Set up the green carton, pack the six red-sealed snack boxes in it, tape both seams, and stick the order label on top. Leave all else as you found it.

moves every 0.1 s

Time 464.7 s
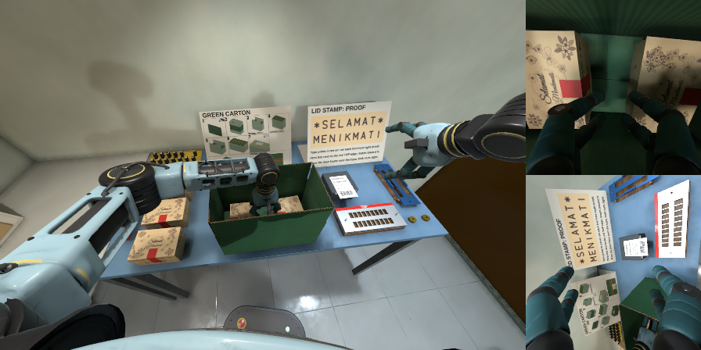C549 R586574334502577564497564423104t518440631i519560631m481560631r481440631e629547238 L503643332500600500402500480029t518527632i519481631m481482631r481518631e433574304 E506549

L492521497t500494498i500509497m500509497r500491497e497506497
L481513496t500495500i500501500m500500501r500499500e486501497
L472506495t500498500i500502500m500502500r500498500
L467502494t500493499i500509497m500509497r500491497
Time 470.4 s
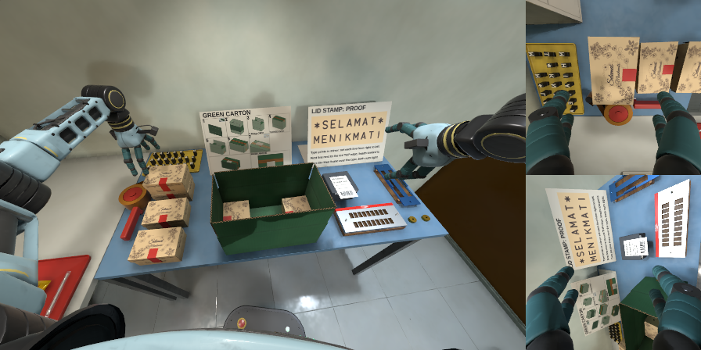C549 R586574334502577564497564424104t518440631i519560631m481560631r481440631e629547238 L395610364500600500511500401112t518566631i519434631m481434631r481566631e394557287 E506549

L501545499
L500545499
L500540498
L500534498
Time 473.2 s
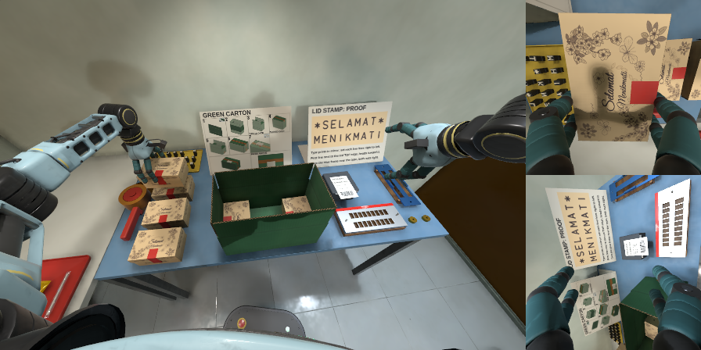C549 R586574334502577564498564423104t518440631i519560631m481560631r481440631e629547238 L398619363500600501507501400093t518554632i519445633m481445633r481555633e395561286 E506549

L534427486500515499500
L546435482500523500500
L556443478500529500500
L563449475499534500500
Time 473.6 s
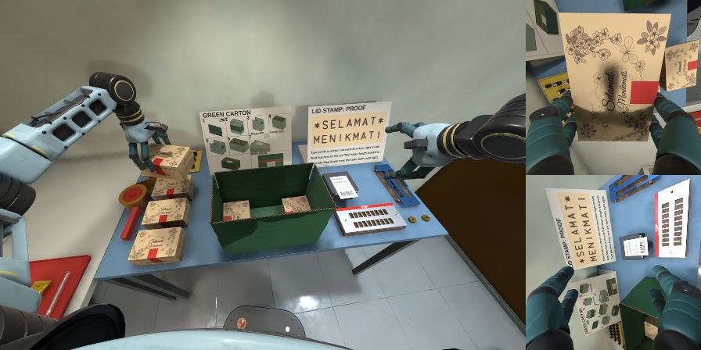C549 R586574334502577564497564423104t518440631i519560631m481560631r481440631e629547238 L412598358500600501481501402093t518554632i519445633m481445633r481555633e392555284 E506549

L567452473499536499500e506487508
L569457472499536499500e511487511
L572462471499536499500e514487514
L574471471499535500500
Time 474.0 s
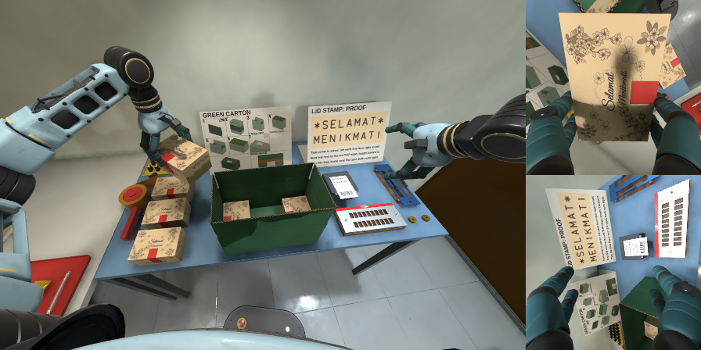C549 R586574334502577564497564423104t518440631i519560631m481560631r481440631e629547238 L435585350500600501444501417093t518554632i519445633m481445633r481555633e394551287 E506549

L576478471499534500500
L578486470500532499500e525489521
L579492469499531499500e531487523
L580496468499531499500
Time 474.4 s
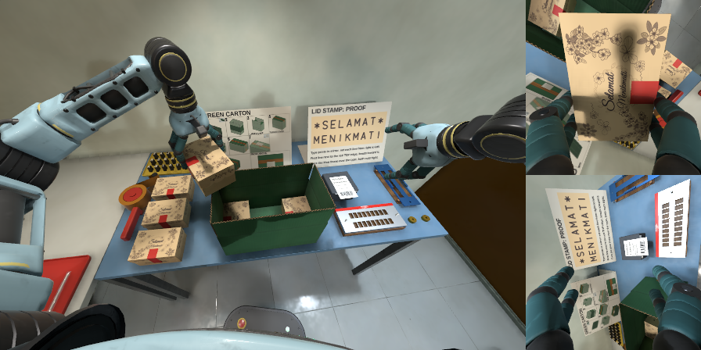C549 R586574334502577564497564423104t518440631i519560631m481560631r481440631e629547238 L460581341500600501418500443093t518554632i519445633m481445633r481555633e401547293 E506549

L580498468499530499500
L579498472500528499500e546488524
L577499478500524499500e550487522
L572501487500517499500e555487520
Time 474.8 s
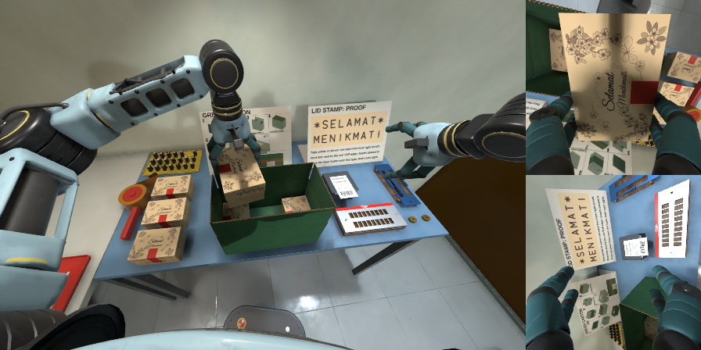C549 R586574334502577564497564423104t518440631i519560631m481560631r481440631e629547238 L486580333499600501405500470093t518554632i519445633m481445633r481555633e415544302 E506549

L567504495499510499500e557494517
L554511501e548500512
L541520503e537505508
L523533502
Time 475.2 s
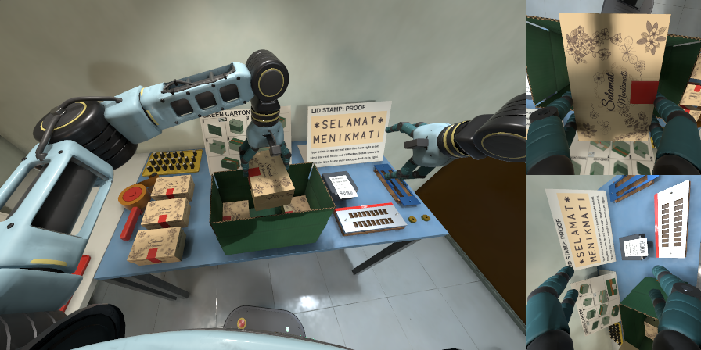C549 R586574334502577564497564423104t518440631i519560631m481560631r481440631e628547238 L503585334499600500403499475093t518554632i519445633m481445633r481554633e431543306 E506549

L511543501
L503555499
L500563499
L499569499
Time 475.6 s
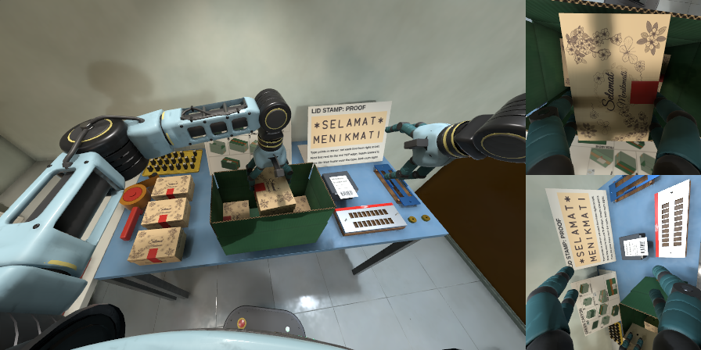C549 R586574334502577564497564423104t518440631i519560631m481560631r481440631e629547238 L505603334500600500403500476093t518554632i519445633m481445633r481555633e433550307 E506549

L499571499
L500571499
L499571498
L499567498
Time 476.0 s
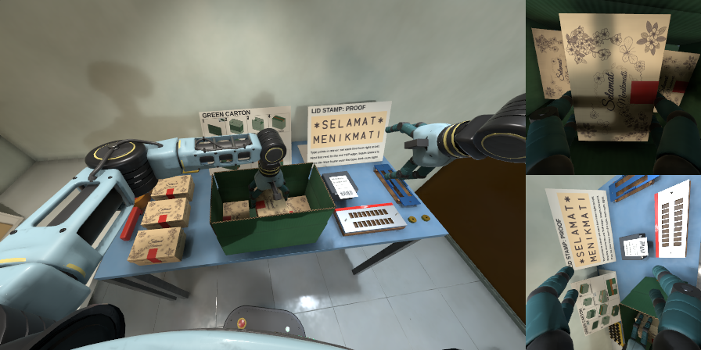C549 R586574334502577564497564423104t518440631i519560631m481560631r481440631e629547238 L505627334500600500403500475093t518554632i519445633m481445633r481555633e434562307 E506549

L499562498
L499553498
L499544499
L499534499
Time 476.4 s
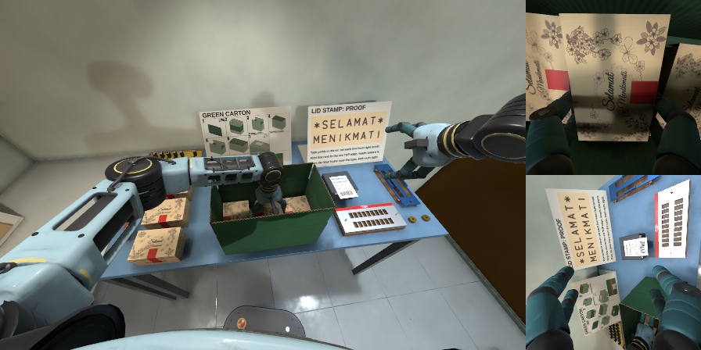C549 R586574334502577564497564423104t518440631i519560631m481560631r481440631e629547238 L505645334500600500403500475093t518554632i519445633m481445633r481555633e436571305 E506549

L499527499t500486502i500522502m500522502r500477502
L499517499t500495501i500507501m500507501r500492501
Lt500501500i500499500m500499500r500501500
Lt500503500i500497500m500497500r500503500
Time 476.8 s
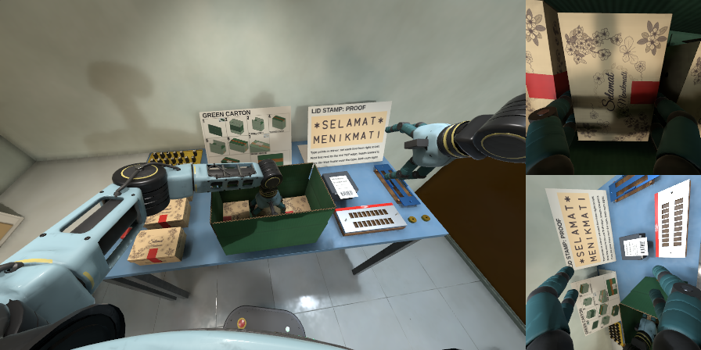C549 R586574334502577564497564424104t518440631i519560631m481560631r481440631e629547238 L505650334501600500403501476096t518557632i519444632m481443632r481557632e438574304 E506549

L500501499
Lm500499501
Li500498500
Li500497500r500499501
Lt500498501
Li500496500
hold
Li500495499m500501500r500498501
Lt500497501
L500493499
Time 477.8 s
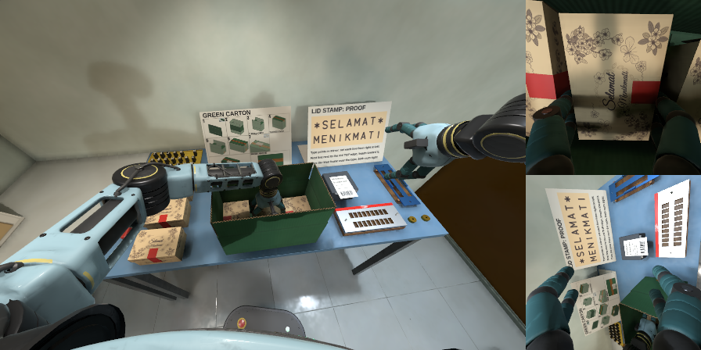C549 R586574335502577564497564424104t518440631i519560631m481560631r481440631e629547238 L505650335501600500403501476099t518559633i519443634m481441633r481559633e438574304 E506549

L500479498i500495499
L500458499e493478506
L499438498i500495498r500498500
L498425498t500499500i500494498m500501500r500499500
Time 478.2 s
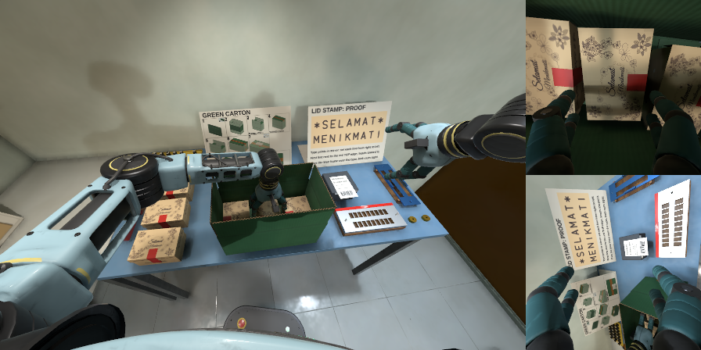C549 R586574334502577564497564423104t518440631i519560631m481560631r481440631e629547238 L505637334501600501403501476100t518556633i519440633m481442633r481557633e435569305 E506549

L497419498t500503499i500498499m500499499r500502499
L496417499t500505498i500500499m500498498r500504498
L493418499500499500500t500505498i500500499m500496498r500505498e493463503
L486425498500496500500
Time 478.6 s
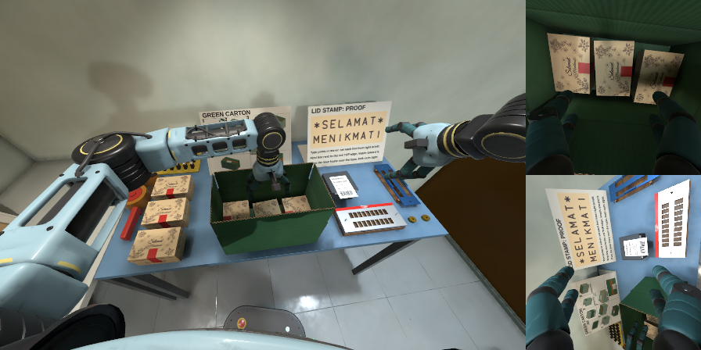C549 R586574334502577564497564423104t518440631i519560631m481560631r481440631e629547238 L504610334501600501403501475106t518561631i519439632m481440631r481560632e432558307 E506549

L476435498500492501500t500502499
L461450498499486501500t500502500i500498500m500497500r500503500
L446465499499480501500r500502500
L432479499499474500500t500502500i500498500m500498500r500502500
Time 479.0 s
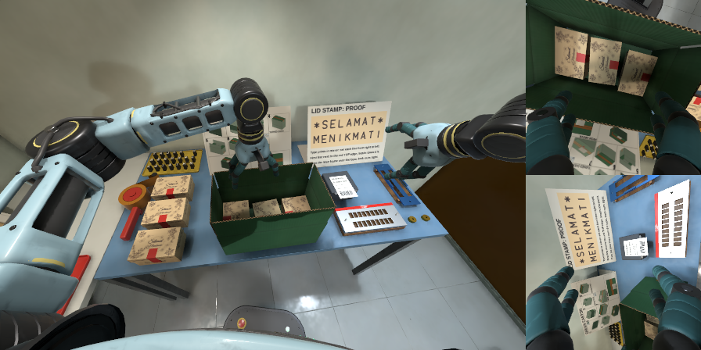C549 R585574334502577564497564424104t518440631i519560631m481560631r481440631e628547238 L491594334501600501408501460110t518563631i519437631m481436631r481563631e423550305 E506549

L422490499499470500500m500499500e440498474
L416496499499467500500t500502500i500498500m500499500r500502500e438499467
L414499499499466501500e441500462
L414502498499466501500t500502500i500498500m500498500r500502500e446501458
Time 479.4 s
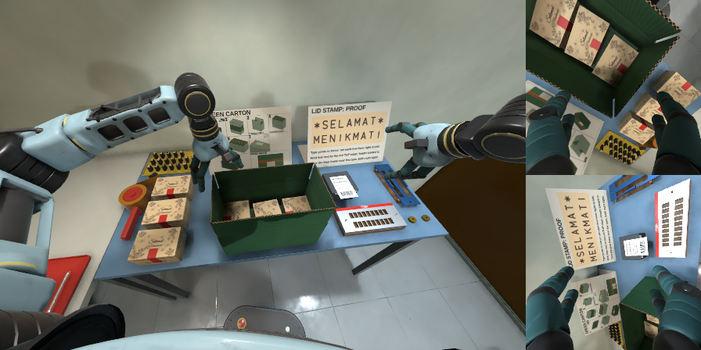C549 R586574334502577564497564424104t518440631i519560631m481560631r481440631e629547238 L465593334501600501429502430112t518565631i519435631m481435631r481565631e403549295 E506549

L416507499499467501500
L418514499499468501500m500499500
L421522499499469500500
L424532499499470500500
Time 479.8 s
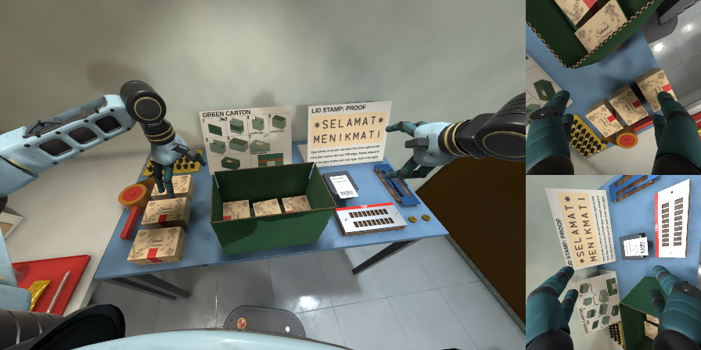C549 R586573334502577564497564424104t518440631i519560631m481560631r481440631e629547238 L439597334501600501458501409112t518566631i519434631m481434631r481566631e388551280 E506549

L428541498499472501500
L431547498499473501500
L432550499500474501500
L433552499500474501500
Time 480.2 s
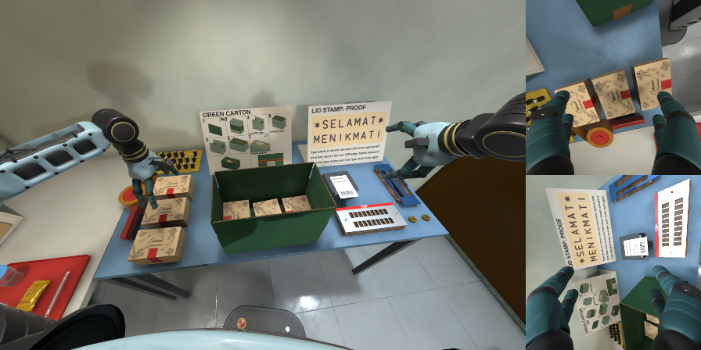C549 R586573335502577564497564424104t518440631i519560631m481560631r481440631e629547238 L416613334501600500488500401112t518566631i519434631m481434631r481566631e381554267 E506549

L433553499500474501500
L444543499501478501500
L464527498501486501500
hold
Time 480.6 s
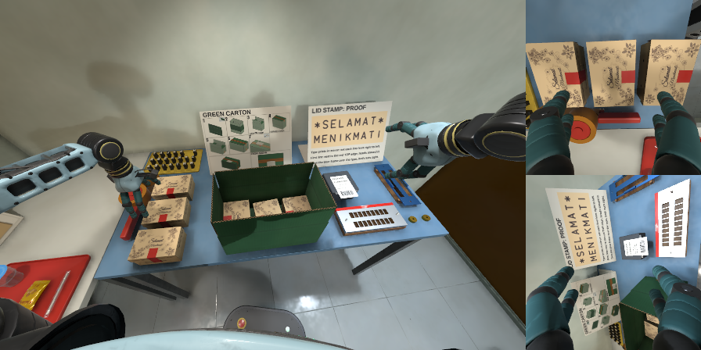C549 R586573335502577564497564423104t518440631i519560631m481560631r481440631e629547238 L400626333501600500511500401112t518566631i519434631m481434631r481566631e379555261 E506549

hold
hold
hold
hold
hold
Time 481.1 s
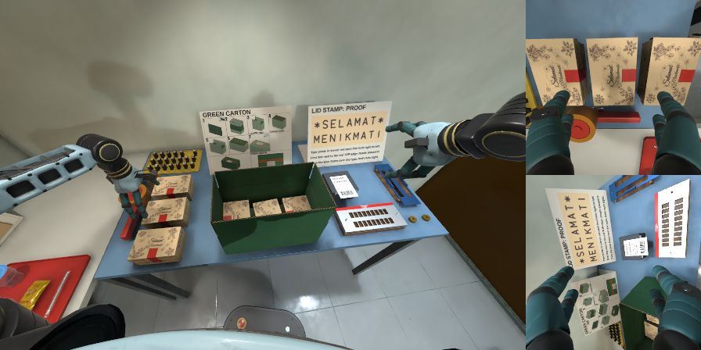C549 R586573335502577564497564423104t518440631i519560631m481560631r481440631e629547239 L399626333500600501512500401112t518566631i519434631m481434631r481566631e378555261 E506549

L500517500500499500500t500499500i500501500m500501500r500499500
L500533500500498500500i500502501m500502501r500498501
L500545499t500495502i500507503m500508503r500492503e505507512
L500545499500498500500t500499500i500501500m500501500r500499500
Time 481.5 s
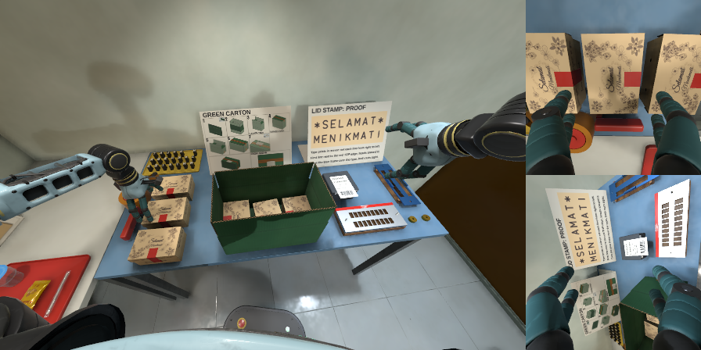C549 R586573335502577564497564424104t518440631i519560631m481560631r481440631e629547239 L399637334501600500513500401110t518564632i519437633m481437632r481563633e379557263 E506549

L500539499i500499499m500499499r500501499
L500534499t500502499
L500528498501499500500
L501524499t500494500i500505500m500505500r500496500
